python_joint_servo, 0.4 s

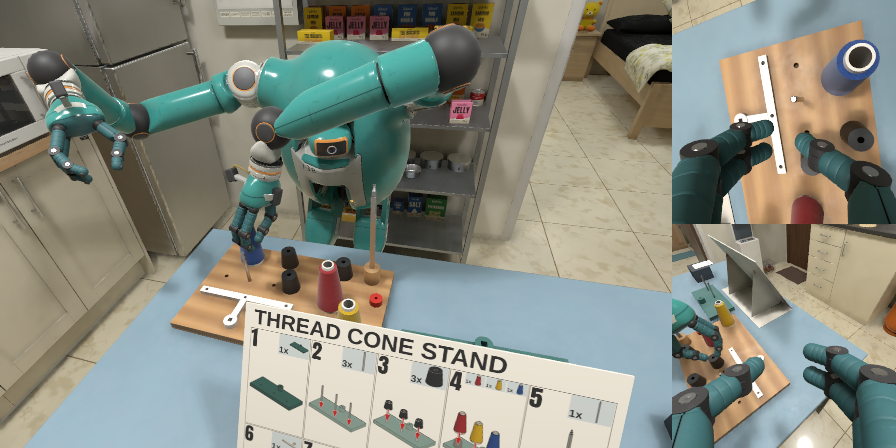R joints 56 70 3 100 103 -77 69, 556 -264 1127, 48 69 -54, 82 -57 0, 34, tips 0 -26 146, 12 25 147, -12 25 147. L joints 130 44 -101 104 -80 53 -107, 480 -38 952, 19 -25 -95, -95 19 -24, 19, tips 0 18 146, 12 -17 146, -12 -18 146. Torso joints 433. Base. Camera 962 313 1409, -75 -27 -60, -30 95 -4
right.servo_j([0.982, 1.220, 0.058, 1.744, 1.790, -1.336, 1.204])
right.gripper.move(0.034)
right.move_thumb(0.000, -0.026, 0.146)
right.move_index(0.012, 0.025, 0.147)
right.move_middle(-0.012, 0.025, 0.147)
left.servo_j([2.263, 0.766, -1.761, 1.823, -1.397, 0.920, -1.876])
left.gripper.move(0.019)
left.move_thumb(0.000, 0.018, 0.146)
left.move_index(0.012, -0.017, 0.146)
left.move_middle(-0.012, -0.018, 0.146)
torso.move(0.433)
base.move(0.000, 0.000, 0.000)

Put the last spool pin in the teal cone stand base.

right.servo_j([0.980, 1.218, 0.058, 1.744, 1.789, -1.335, 1.203])
left.servo_j([2.249, 0.697, -1.769, 1.795, -1.414, 0.877, -1.900])
left.gripper.move(0.018)
